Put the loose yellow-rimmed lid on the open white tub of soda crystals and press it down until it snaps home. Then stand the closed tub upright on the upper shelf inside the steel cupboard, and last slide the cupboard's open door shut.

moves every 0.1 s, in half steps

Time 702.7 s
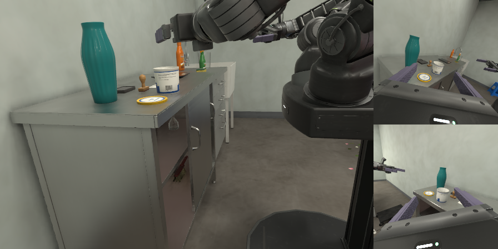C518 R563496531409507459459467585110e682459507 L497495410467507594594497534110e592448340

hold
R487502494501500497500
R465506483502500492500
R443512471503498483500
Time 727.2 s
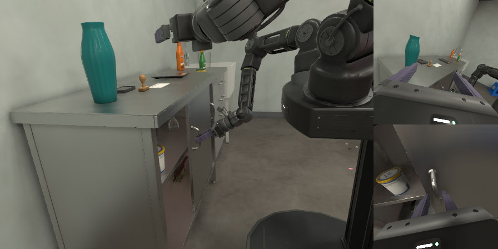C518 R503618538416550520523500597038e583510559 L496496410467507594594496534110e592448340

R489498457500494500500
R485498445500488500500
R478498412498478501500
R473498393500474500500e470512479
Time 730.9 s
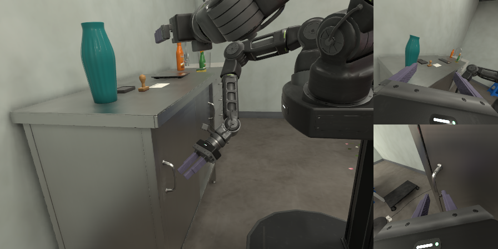C518 R488616449425550456450500586038e553515529 L496496410467507594594496533110e592448340

R520494513
R506498506
hold
hold
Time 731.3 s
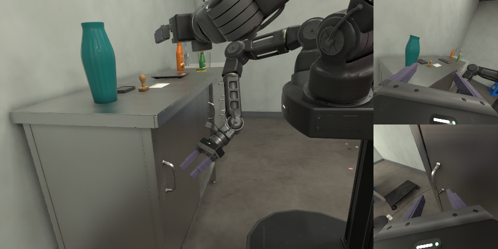C518 R491615451426550456449500586070e554514531 L496496410467507594594496534110e591448340

hold
hold
hold
hold
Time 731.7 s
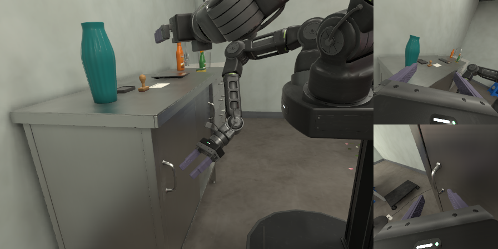C518 R491615451426550456449500586070e554514531 L496496410467507594594496534110e592448340

hold
hold
hold
hold
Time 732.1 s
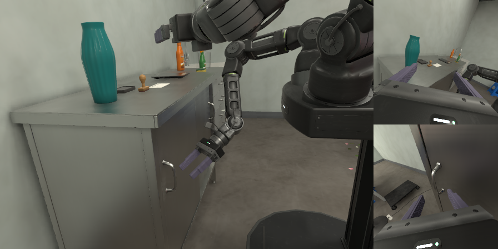C518 R491615451426550456449500586070e554514531 L496496410467507594594496534110e592448340

done
